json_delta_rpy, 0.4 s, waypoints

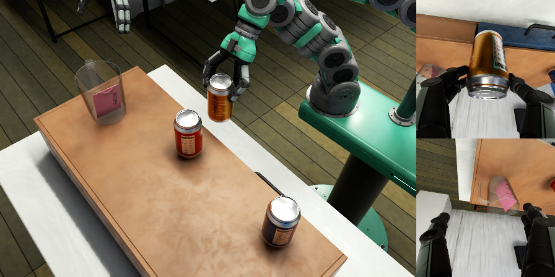R 628 -653 381, 51 13 -85, -25 97 -1, 126, tips 0 -75 146, 12 74 147, -12 74 147. L 513 -320 284, 57 2 -82, -2 100 1, 63, tips 0 44 145, 12 -37 147, -12 -35 146. Camera 1023 177 973, -43 -45 -78, -73 69 0

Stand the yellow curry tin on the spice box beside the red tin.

{"right": {"position": {"x": 0.8, "y": -0.4, "z": 0.3}, "rotation": {"roll": 0.3, "pitch": -0.2, "yaw": 0.6}, "index": {"index_x": 0.0, "index_y": -0.2, "index_z": 0.1}, "middle": {"middle_x": 0.0, "middle_y": 0.7, "middle_z": -0.8}}, "left": {"position": {"x": 58.3, "y": -54.8, "z": 0.0}, "rotation": {"roll": -0.2, "pitch": -0.1, "yaw": -0.4}, "grip": 0.39, "thumb": {"thumb_x": 0.0, "thumb_y": -14.2, "thumb_z": -1.7}, "index": {"index_x": 0.0, "index_y": 12.7, "index_z": -1.8}, "middle": {"middle_x": 0.0, "middle_y": 11.6, "middle_z": -1.8}}}
